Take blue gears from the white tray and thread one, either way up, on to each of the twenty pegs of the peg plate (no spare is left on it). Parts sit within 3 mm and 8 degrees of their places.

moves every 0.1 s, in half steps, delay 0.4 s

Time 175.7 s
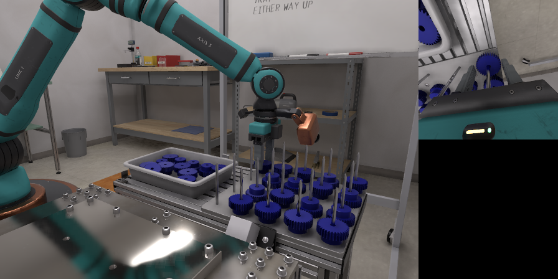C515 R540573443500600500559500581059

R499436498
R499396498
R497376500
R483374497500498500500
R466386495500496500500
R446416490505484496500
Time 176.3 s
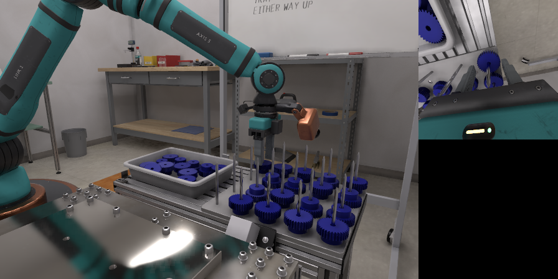C515 R540567443500600500559500581059

R431448486509470496500
R421476484513458494500
R416494487515454493500
R415502487514454492500
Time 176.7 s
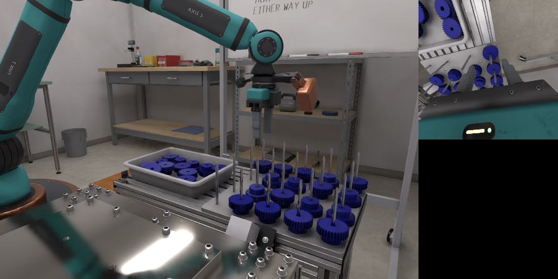C515 R537548442500600500558500581059

R415508486515454493500
R416512487514454492500
R415514488515454494500
R415514486515454493500
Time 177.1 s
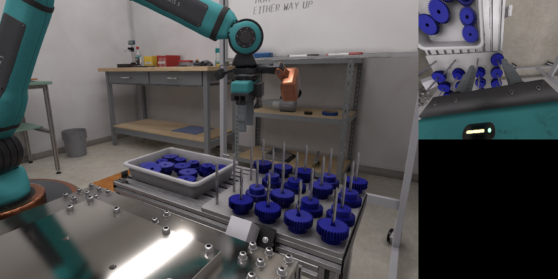C515 R525544440503600508538492592059

R415516486515454494500
R415516486516454493500
R416518487516454492500
R415518487515454493500
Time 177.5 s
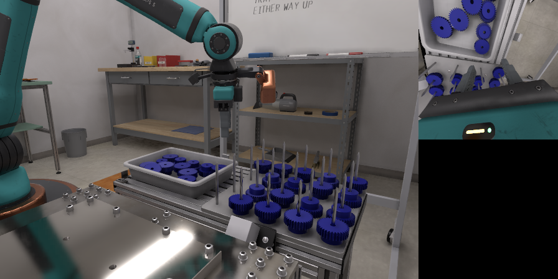C515 R511546438504599517512483598059

R415518488515454492500
R415520486514454493500
R415520487515454493500
R414520487514454493500
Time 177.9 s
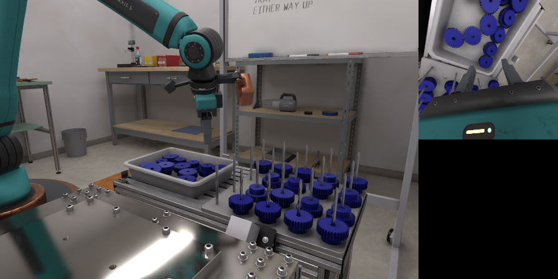C515 R497550436503597526485475596059

R414520486515454494500
R414520487513454495500
R415518486514456493500
R421518488511464494500
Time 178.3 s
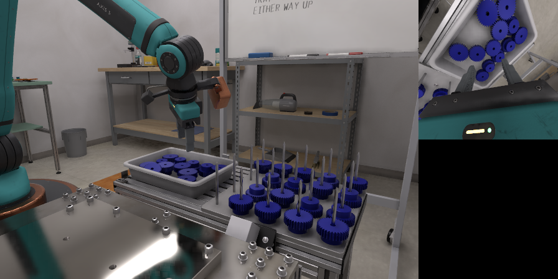C515 R483553434499594534459468586059

R431516489509474498500
R454510493504486499500
hold
hold
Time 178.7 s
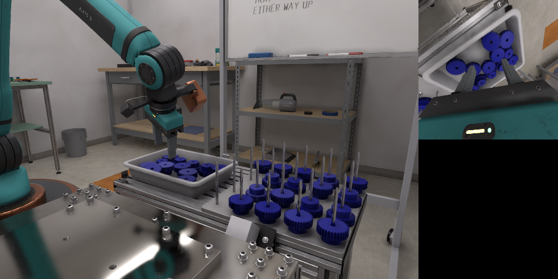C515 R469557431493591540437465570059

hold
hold
hold
hold
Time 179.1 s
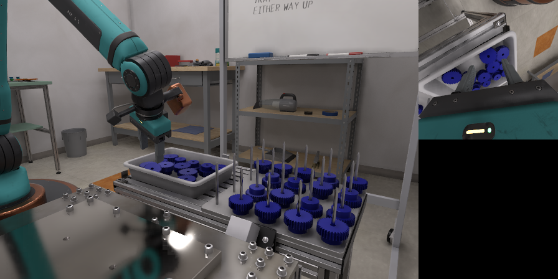C515 R462559430490590542431463563059

R496524514
R492550526
R491564533
R492562530
R493550525
R495538519
R495522512
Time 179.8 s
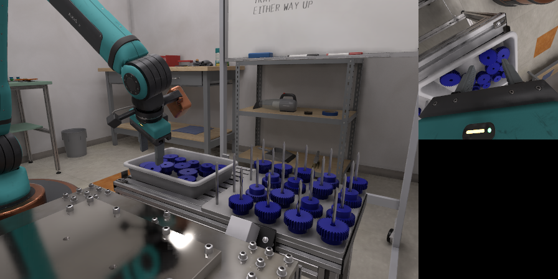C515 R462562432490590542432463563059

hold
hold
R498498501500500500484
hold
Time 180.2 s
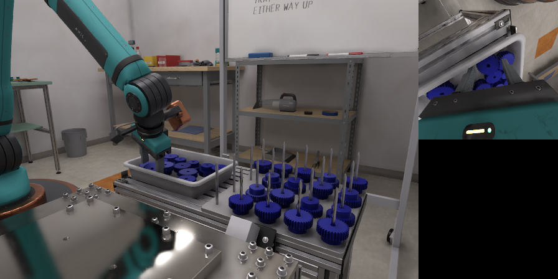C515 R461571436490590542432463563059

hold
hold
R500494500
R500476500
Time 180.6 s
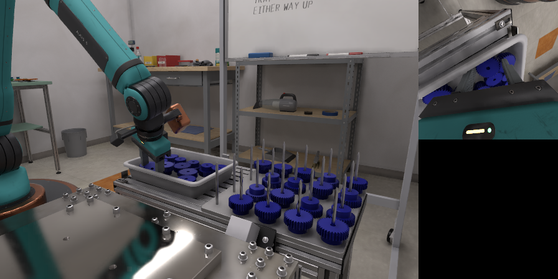C515 R460573437490590542432463563057

R500456500
R498432501
R498418501497502499500
R502418499497510502500
R506430499495518503500
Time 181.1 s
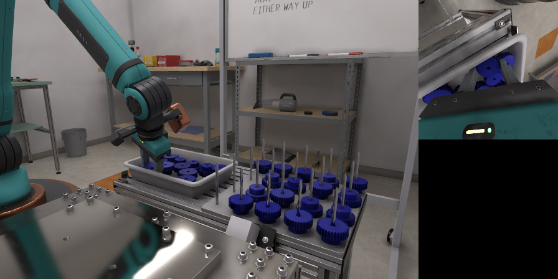C515 R461572437490590542432463563051

R506454499495518503500
R503476501
hold
hold
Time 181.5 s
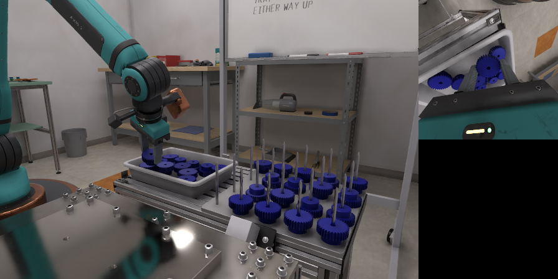C515 R461561437491591541433464564051

hold
R514476499496514501500
R530456497491528505500
R552444494487540506500
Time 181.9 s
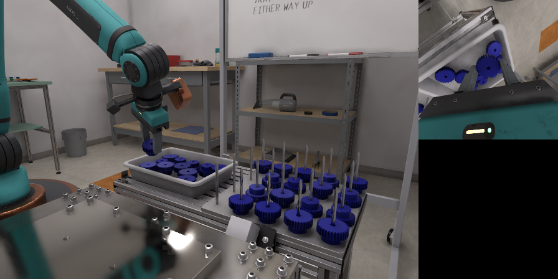C515 R461555436493591540438464570051

R564448492487546507500
R577460491486548506500
R583470492485548507500
R587478491484548507500
